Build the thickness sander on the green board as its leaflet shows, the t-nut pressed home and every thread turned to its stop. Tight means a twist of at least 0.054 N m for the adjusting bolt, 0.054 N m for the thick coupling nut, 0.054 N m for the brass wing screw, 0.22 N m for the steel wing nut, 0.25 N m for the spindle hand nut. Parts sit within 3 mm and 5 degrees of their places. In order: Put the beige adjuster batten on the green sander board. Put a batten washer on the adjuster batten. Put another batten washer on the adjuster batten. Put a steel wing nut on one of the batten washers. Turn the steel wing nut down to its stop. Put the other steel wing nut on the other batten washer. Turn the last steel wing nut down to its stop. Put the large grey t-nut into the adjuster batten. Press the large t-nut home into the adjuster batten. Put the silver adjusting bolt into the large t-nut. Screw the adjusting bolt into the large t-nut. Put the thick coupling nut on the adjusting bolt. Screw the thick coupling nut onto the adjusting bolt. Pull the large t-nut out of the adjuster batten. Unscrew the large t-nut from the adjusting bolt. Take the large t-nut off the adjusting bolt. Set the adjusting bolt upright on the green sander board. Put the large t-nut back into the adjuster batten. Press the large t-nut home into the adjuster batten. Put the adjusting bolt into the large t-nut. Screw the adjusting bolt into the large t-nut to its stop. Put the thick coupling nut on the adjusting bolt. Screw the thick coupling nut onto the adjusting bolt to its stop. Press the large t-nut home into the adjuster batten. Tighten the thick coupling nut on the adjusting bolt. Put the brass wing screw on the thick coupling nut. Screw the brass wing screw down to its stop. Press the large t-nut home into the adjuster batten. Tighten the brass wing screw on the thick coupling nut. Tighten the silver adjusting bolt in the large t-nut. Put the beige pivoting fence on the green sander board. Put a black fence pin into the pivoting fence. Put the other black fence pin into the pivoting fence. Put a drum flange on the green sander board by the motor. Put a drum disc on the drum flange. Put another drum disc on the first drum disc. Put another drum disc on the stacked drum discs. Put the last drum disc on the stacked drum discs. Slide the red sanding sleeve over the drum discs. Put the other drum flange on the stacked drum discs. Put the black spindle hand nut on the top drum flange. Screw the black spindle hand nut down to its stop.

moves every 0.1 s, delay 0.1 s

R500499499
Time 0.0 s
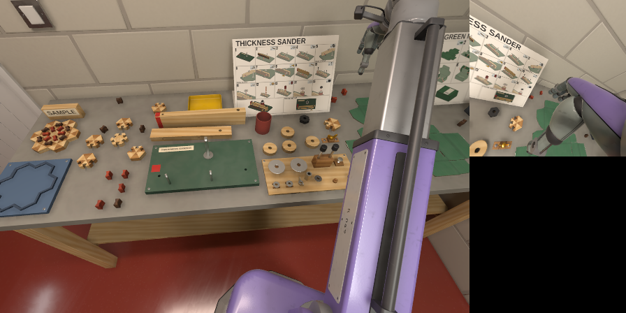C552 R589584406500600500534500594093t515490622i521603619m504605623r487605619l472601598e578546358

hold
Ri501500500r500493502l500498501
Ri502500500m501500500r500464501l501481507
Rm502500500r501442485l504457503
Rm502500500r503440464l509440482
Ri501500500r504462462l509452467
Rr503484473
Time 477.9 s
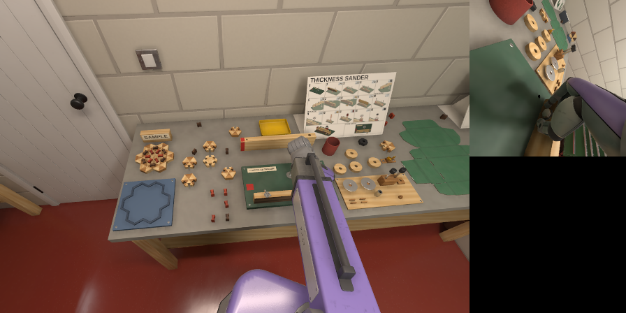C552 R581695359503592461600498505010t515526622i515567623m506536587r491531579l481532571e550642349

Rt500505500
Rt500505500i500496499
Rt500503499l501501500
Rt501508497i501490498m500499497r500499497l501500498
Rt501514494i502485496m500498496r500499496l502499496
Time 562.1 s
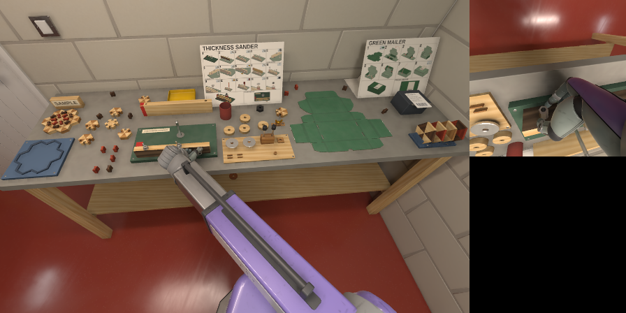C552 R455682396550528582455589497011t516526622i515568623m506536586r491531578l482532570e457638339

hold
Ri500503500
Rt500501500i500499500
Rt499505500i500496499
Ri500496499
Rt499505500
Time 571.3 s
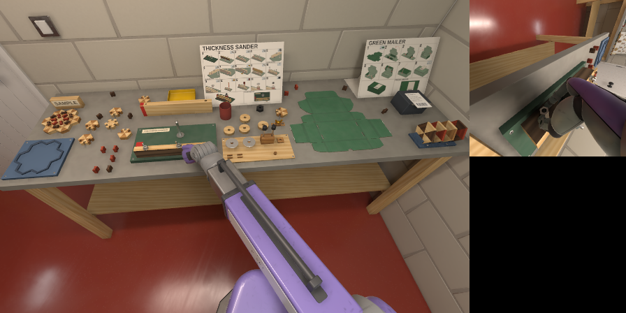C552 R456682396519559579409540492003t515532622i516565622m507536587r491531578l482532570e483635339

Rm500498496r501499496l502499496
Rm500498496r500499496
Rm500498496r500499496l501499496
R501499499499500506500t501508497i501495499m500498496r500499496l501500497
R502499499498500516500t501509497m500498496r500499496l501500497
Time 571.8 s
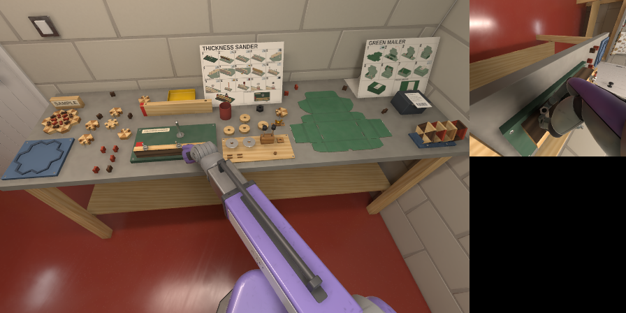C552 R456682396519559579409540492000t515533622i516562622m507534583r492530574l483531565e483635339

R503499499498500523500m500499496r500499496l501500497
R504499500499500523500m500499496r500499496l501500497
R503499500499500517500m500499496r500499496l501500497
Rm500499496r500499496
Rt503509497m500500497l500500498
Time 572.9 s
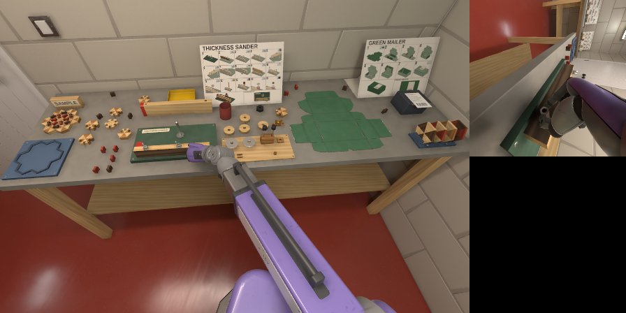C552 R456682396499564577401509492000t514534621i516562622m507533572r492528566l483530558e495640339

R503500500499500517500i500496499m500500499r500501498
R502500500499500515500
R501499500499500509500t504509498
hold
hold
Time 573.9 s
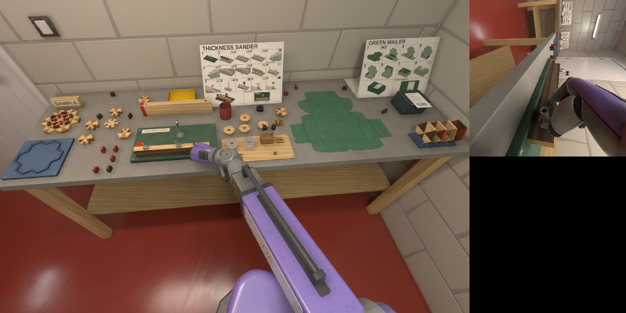C552 R456682396482563575402482492000t515533622i516561622m507533572r492529565l483530558e502646340

R502500500499500515500
R501500500499500509500
Rt502509497
hold
hold
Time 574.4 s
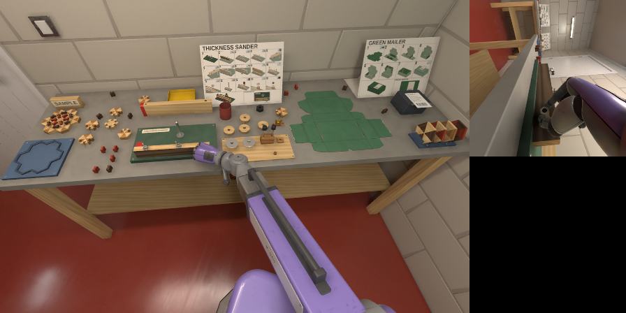C552 R457682396470560574407463492000t515534622i516562622m507533571r492529565l483530558e506652341

hold
R501500499500500510500
R502501499499500519500
R502501500498500521500
R502501500498500518500
R501500499499500511500t503509497
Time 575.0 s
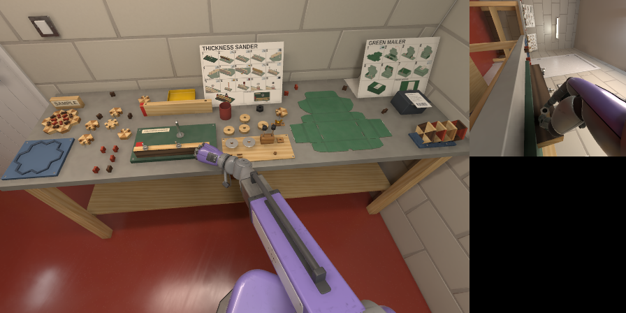C552 R457683396459554573416446493000t515534622i516562622m507533571r492529565l483530558e509659341

hold
hold
hold
hold
R501500499500500509500
R501501499499500518500
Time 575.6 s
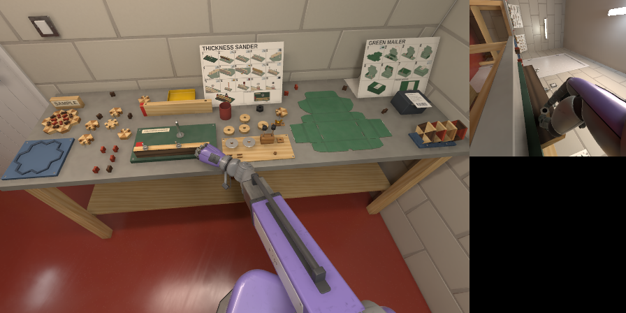C552 R457683396454550573422438494000t515534622i516562622m507533571r492529565l483530558e510662341

R502501500499500520500
R502501500499500516500
R501500500499500510500
hold
R500499499
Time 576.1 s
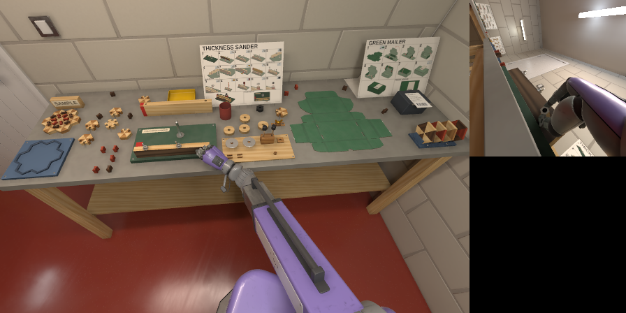C552 R457683396443538572440420495000t515534622i516562622m507533571r492529565l483530558e511672342

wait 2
Rt501504499i500498500
Rt501500500i500499500r500500499
Rt500499500i500501500r500500499
R500499499500500498500r499500500
R498498499502500484500t500499500i500501500r499500500
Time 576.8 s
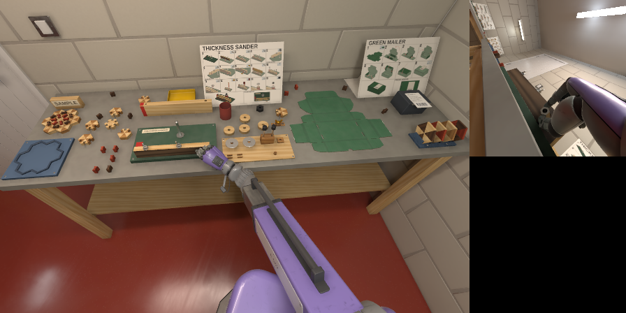C552 R457683396442538572441419495000t515532622i516563622m507533571r493529565l483530558e511673342

R497497499503499468500i500502500r500500499
R497496498504500459500t501495499i500506500m500500501r500500501l500500501
R498496499504500457500t500490499i499508500m500501508r500501505l500499504
R498496499504500459500t500491500i499507501m500501506r499501506l500501508
R498497499503501461500t500495501m500500508l500501506
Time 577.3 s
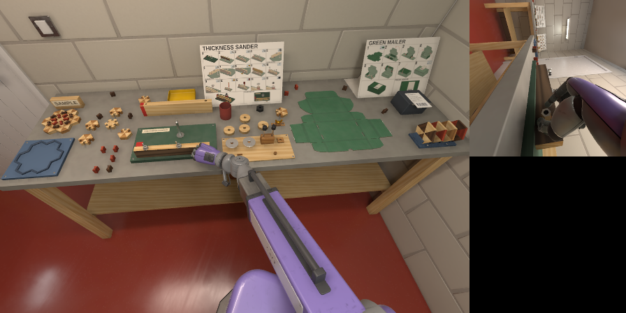C552 R456683396471560575407465491011t515525621i515570622m507533576r492529568l483530560e507654341

R498497499503501464500t500499500i500501500m500500506r499501503l500501504
R498497499503501467500t500501500i500499500m500501506r500501503l500501502
R499498500502500477500r500501503l500501502
R500499499501500489500m499501502r500501503l500501502
Rm499501502r500501503l500501502
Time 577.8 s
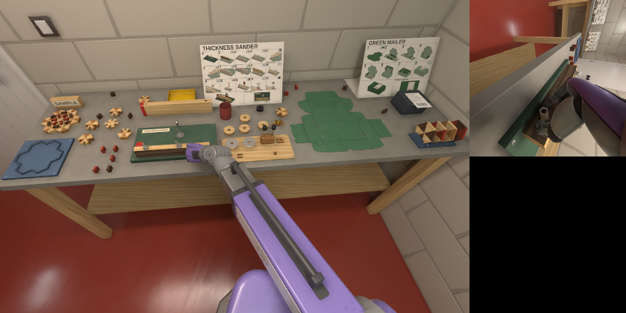C552 R456682396504563578402516492014t516523622i515572623m507534584r492531575l482532566e493639339

Rm500501502r500500503l500501505
Rm500502502
Rt500502500i500494499
Rt500506500i501492499
R501499500500501500500t500509500
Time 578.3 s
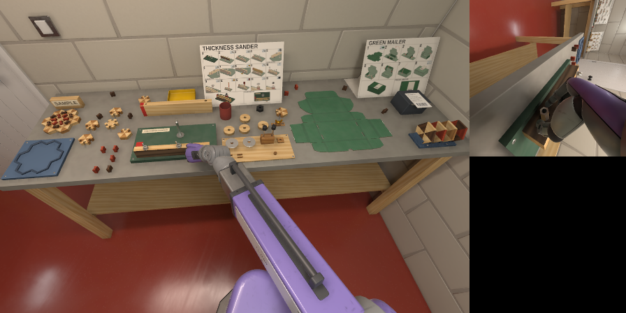C552 R456682396504563578402517492012t515524622i515568623m506536587r492531579l482532570e492638339

Rt500504500i500499500
Rt500504500
Rt500503500
Ri500499500
hold
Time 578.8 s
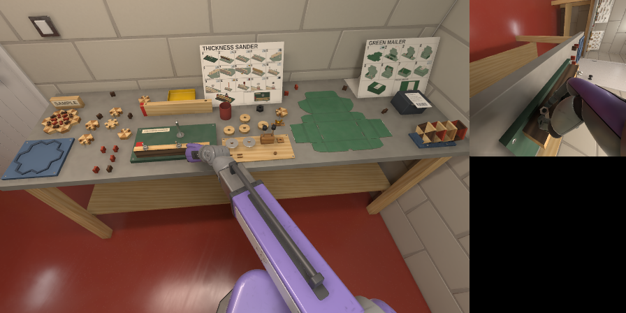C552 R456682396505563578402517493004t515532622i515565623m506536587r492531579l482532570e492638339

R501500499500499500500t499500500
Ri500498500
Rt500501499i500501500
Rt501506498i501497499m500499498r500500497l501500499
Rt501507498i501496499m500498496r500499496l501499496
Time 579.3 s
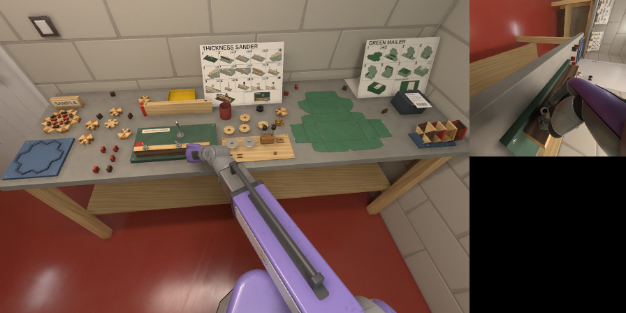C552 R456682396505563577402517492003t515532622i516564622m506536587r492531579l482532570e492638339

Rm500498496r500499496
Rm500498496r500499496l501499496
R501499499499500508500t501507498i500495499m500498496r500499496l501499496
R502499499498500519500m500499496r500499496
R503499499498500524500t501508497m500499496r500499496l501500496
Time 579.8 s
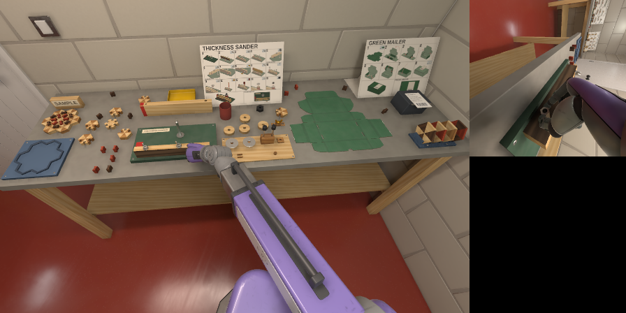C552 R456682396500564577401511492000t515533622i516561622m506533580r492530573l483531564e493639339

R503499500498500522500m500499496r500499496
R503499500499500515500m501499496r500499496l501500497
Rm501499496r500499496l501500497
Rt502508498m500500497r500500496
Rm500500497l500500499
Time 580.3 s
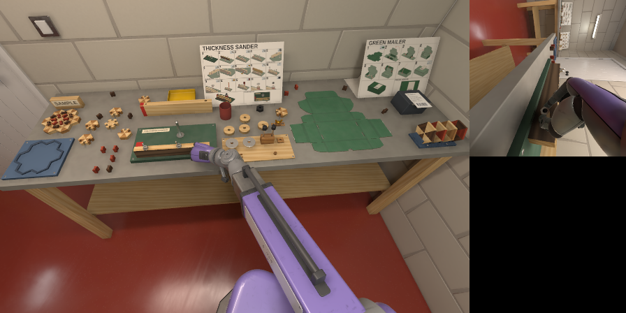C552 R457682396484563576402484492000t514534621i516562622m507532575r492528568l484531559e502646340

Rr500500497
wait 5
R500498499
hold
hold
R501499499499500510500
R502500499498500519500
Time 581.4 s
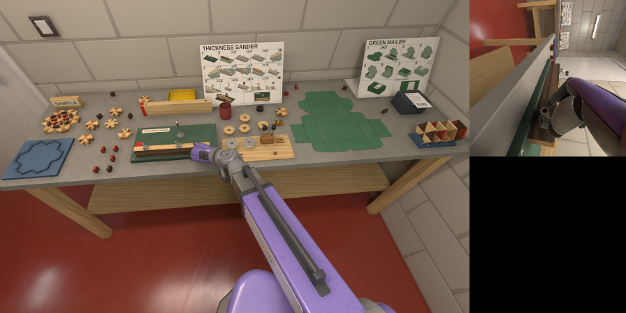C552 R456682396484563576402484492000t515534622i516562622m507532572r492528565l483531558e502645340

R503500500499500521500m500500499r500501498
R503500500499500517500
R502499499500500511500
R501499499
R500499499500500501500
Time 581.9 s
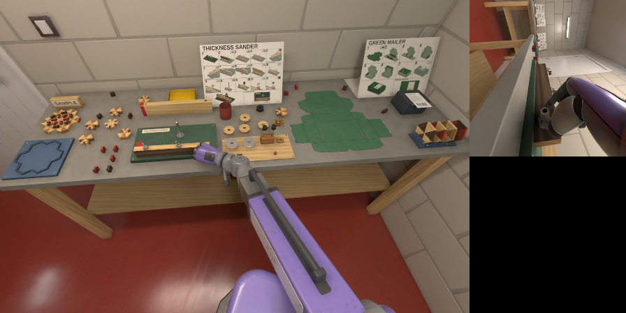C552 R457682396467558574410458492000t515533622i516562622m507532572r492529565l483531558e508654340

hold
hold
R501499499499500510500
R502500499498500519500
R502500500498500521500t502509497i500497500
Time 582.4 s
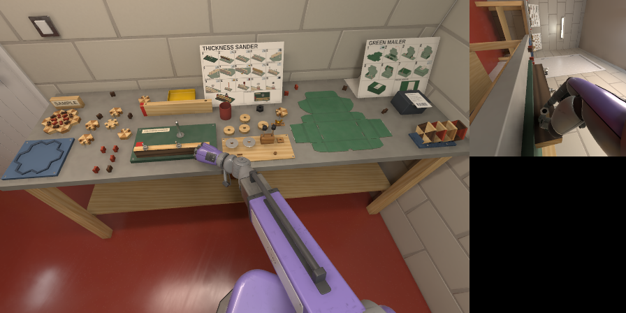C552 R457682396462556574414450493000t515533622i516561622m507532572r492529565l483531558e508656341

R502500500499500517500
R501500499500500511500
hold
Rt502507498i500498500
Rt502505498i500499500m500501502r499500500l501500502
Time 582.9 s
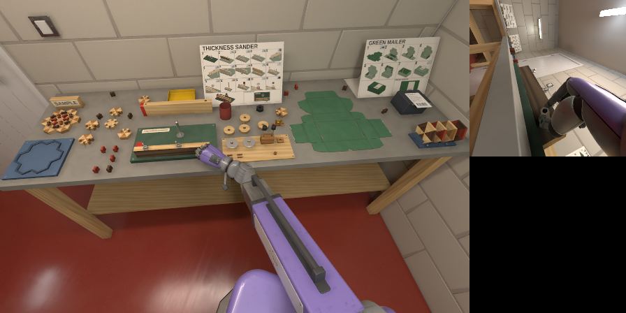C552 R457683396451547573426433494000t514533622i516562622m507532572r492529565l483531558e511665341

Ri500501500m500501504r499500502l501500504
Rt502504499m500501505r499501503l501500505
Rt502507498i500497499
Rt501508498i500495499m499500500r500500499l501501501
Rt501510498i501493499m500500497r500500496l501501499
Rt501505499i501497500m500500499r500500498l500500499
Rt501500500i500501500m501500501r500500501l500499501
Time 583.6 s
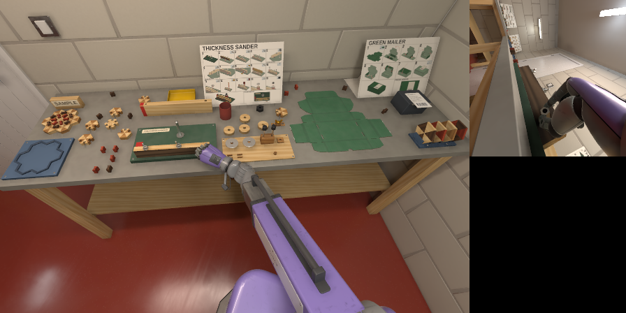C552 R457683396451547573426433494000t514534622i516562622m507533575r492530568l483531560e511665341

Rt501499499m500500502
Rt500499499i499502500
R499498499501499490500
R497498499502499472500t500499500i500502500
R497497498503500458500t501496500i500505500
R497496499504501456500t501495500i500503500
